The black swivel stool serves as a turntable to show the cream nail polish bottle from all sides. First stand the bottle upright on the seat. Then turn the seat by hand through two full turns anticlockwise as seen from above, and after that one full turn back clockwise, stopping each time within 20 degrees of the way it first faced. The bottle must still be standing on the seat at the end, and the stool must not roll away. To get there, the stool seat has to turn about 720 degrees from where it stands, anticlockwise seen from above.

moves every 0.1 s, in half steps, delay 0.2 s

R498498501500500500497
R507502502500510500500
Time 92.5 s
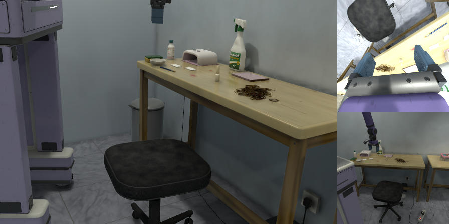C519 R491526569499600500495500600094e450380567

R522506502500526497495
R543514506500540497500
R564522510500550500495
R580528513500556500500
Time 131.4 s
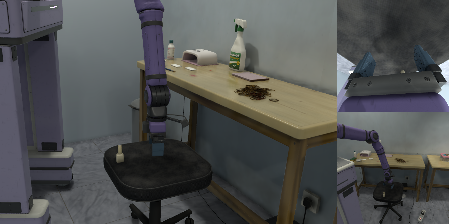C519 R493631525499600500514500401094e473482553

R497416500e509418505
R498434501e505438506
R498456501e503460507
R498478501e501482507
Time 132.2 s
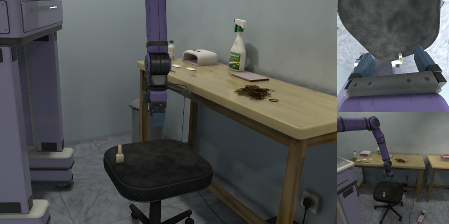C519 R493606525499600500514500401094e476456551

hold
hold
hold
hold
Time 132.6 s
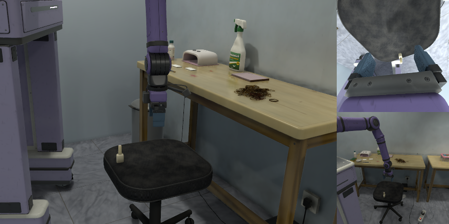C519 R493606525499600500514500401094e476456552

hold
hold
hold
hold
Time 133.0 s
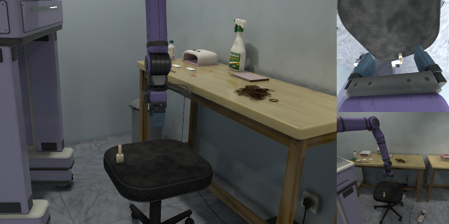C519 R493606525499600500514500401094e476456552

done
